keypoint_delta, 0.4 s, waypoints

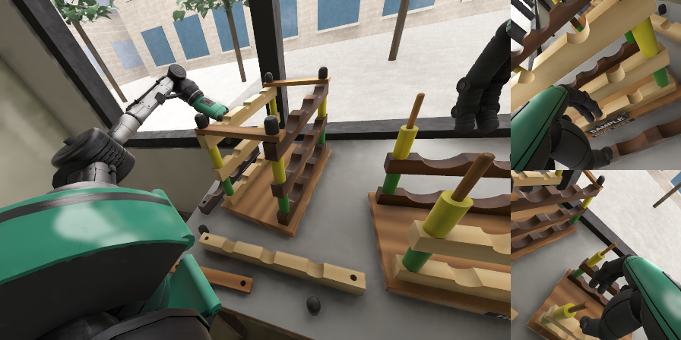R 202 115 148, 1 100 0, 21 0 98, 41, tips 14 19 125, 24 75 125, 6 74 125, -10 40 66, -21 39 59. L -169 261 548, 0 100 0, -92 0 39, 44, tips 15 -17 124, 23 -76 125, 6 -77 126, -10 -41 66, -22 -39 59. Base. Head 50 28. Camera 1197, -12 60 79, 98 20 0

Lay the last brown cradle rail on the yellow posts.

R500500500t500499500i500500500m500500500r500500500l501500500 L501615500501499504496500494t500500500i500500500m500500500r500500500l500500500 B500500500
